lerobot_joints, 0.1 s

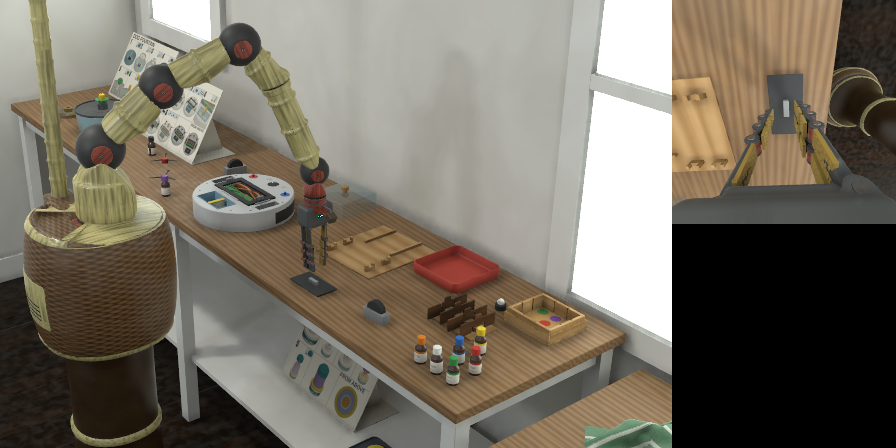R joints 19 47 7 103 0 22 -113, 574 -185 85, 1 0 -100, -100 -7 -1, 34. Torso joints 411. Base. Camera -812 -2365 1400, 50 75 -42, 83 -55 0
{"j1.pos": 18.8, "j2.pos": 47.1, "j3.pos": 7.0, "j4.pos": 103.4, "j5.pos": 0.0, "j6.pos": 21.6, "j7.pos": -112.9, "grip.pos": 26, "t1.pos": 411.1, "forward.pos": 0.0, "left.pos": 0.0, "turn_left.pos": 0.0}

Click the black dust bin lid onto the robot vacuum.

{"j1.pos": 18.6, "j2.pos": 47.8, "j3.pos": 7.3, "j4.pos": 103.1, "j5.pos": 0.0, "j6.pos": 20.9, "j7.pos": -112.7, "grip.pos": 26, "t1.pos": 411.1, "forward.pos": 0.0, "left.pos": -0.1, "turn_left.pos": 0.0}
